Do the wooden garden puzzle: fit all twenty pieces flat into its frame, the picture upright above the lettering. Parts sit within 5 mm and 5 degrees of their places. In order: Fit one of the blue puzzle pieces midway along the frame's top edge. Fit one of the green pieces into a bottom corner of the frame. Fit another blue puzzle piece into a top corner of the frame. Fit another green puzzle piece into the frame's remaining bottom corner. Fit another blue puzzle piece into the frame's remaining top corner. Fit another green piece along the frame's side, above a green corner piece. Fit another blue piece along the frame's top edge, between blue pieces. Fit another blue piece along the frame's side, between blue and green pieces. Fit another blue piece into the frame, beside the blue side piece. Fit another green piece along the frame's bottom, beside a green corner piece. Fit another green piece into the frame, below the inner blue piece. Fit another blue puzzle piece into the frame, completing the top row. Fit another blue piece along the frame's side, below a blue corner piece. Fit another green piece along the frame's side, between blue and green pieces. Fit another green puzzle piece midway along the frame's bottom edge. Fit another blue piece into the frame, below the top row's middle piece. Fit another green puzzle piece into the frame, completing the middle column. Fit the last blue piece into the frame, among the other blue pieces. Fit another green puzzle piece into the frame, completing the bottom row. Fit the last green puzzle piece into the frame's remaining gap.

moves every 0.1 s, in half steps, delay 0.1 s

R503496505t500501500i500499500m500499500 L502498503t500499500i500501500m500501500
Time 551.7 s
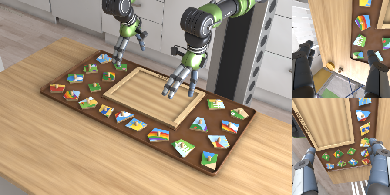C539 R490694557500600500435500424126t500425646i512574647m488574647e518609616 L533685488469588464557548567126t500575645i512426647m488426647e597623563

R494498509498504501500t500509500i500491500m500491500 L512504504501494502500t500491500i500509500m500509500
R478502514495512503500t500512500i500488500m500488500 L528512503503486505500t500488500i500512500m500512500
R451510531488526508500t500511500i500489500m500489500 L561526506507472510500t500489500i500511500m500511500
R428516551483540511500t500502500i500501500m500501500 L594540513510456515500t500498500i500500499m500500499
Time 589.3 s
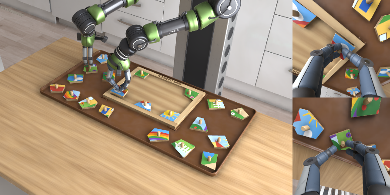C539 R443733606500600500500500400020t500481645i512518646m488518647e505647641 L479733558502600499400502501000t500509646i512493647m488491647e574645576

hold
hold
hold
L504500500
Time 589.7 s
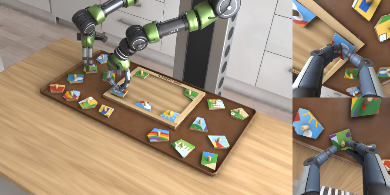C539 R443733606500600500500500400020t500481645i512518646m488518647e505647641 L479733558502600499400502501000t500509646i512493647m488491647e574645576

R504498500
hold
hold
hold
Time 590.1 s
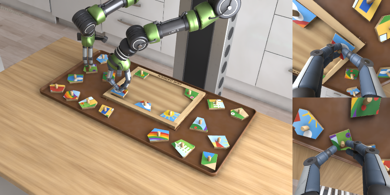C539 R443733606500600500500500400020t500481645i512518646m488518647e505647641 L479733558502600499400502501000t500509646i512493647m488491647e574645576

R503512501t500502500i500498500m500497500 L502500499
R503524501t500504500i500495500m500495500 L503502498500502500500
R503530501m500495500 L503504498
R501524502t500504500i500495500m500495500 L503506501
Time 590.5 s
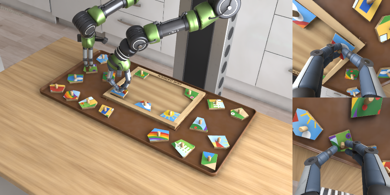C539 R443736606500600500500500400014t500484645i512515647m488514647e504647640 L480733558502600499400502501000t500509646i512493647m488491647e574645576

R501514502t500504500i500495500m500495500 L503508501
Rt500504500i500495500m500495500 L503512501
Rt500504500i500495500m500495500 L500512500
Rt500504500i500495500m500494500 L500510500
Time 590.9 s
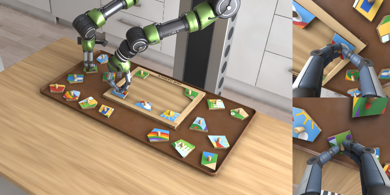C539 R443738606500600500500500400004t500488645i512510647m488509647e503647640 L480735558502600499400502501000t500509646i512493647m488491647e573644576

Rt500504500i500495500 L500506500
R502496499t500502499i500498499m500498499 L500502500
R503482501 L500500500
R503466501 L498500501
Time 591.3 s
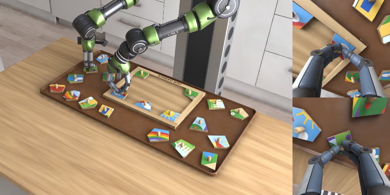C539 R443737606500600500500500400002t500489645i512508647m488507647e503647640 L479736558502600499400502501000t500509646i512493647m488491647e573644576

R503446501 L500500500
R503436501 L500502500
R503448501 L500500500499500503500
R503468501
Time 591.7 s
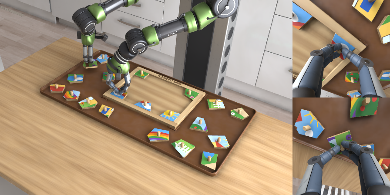C539 R443729606500600500500500400002t500489645i512509647m488507647e506647642 L479736558502600499400502502000t500509645i512493647m488491647e572644576

hold
hold
hold
R517498494500480500500 L503500501t500498499m500503499
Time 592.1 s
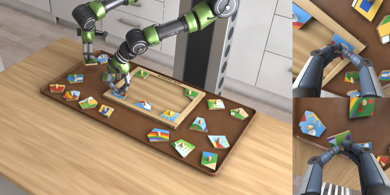C539 R443727606500600500500500400002t500489645i512509647m488507647e506647642 L479736558501600499400501501000t500509645i512493647m488490647e572644576

R532498487500460500500 Lt500501499i500499499m500500499
R551500479500436500500 Lt500506500i500494500m500495500
R561500473500422500500 L503496501t500510500i500490500m500492500
R570498469501412497500 L503480501i500490500m500492500
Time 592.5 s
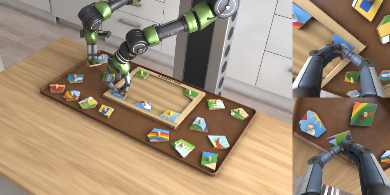C539 R449727603500600500527500404002t500489645i512509647m488507647e510647647 L479736558501600499400501501009t500514645i512488647m488487647e573644576

R575498466501406497500 L503462498i500493500
R578498466499402498500 L508454490500498500500
R580498465499400498500 L518454476500494500500i500499500
R578498466499400498500 L536468448500490500500
